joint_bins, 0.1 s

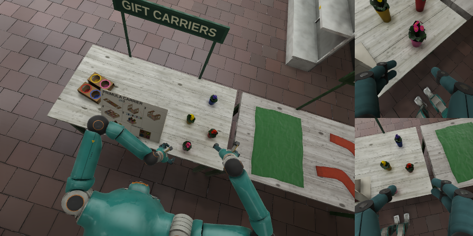R joints 149 105 -105 121 -87 81 -36, 466 -361 361, 54 -8 -84, -16 -99 -1, 72, tips 0 -45 145, 12 44 147, -12 44 147. L joints 120 36 -96 122 -122 56 -8, 407 -95 131, 40 -38 -83, -70 -72 -1, 72, tips 0 45 145, 12 -44 147, -12 -44 147. Torso joints 446. Base. Camera 185 -64 1240, 39 -1 -92, 27 -96 12

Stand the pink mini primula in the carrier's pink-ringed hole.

128 128 128 128 128 128 128 147 128 128 128 128 128 128 128 128 128 127 124 128 121 129 126 125 148 128 128 128 128 128 128 128 128 128 128 128 128 128
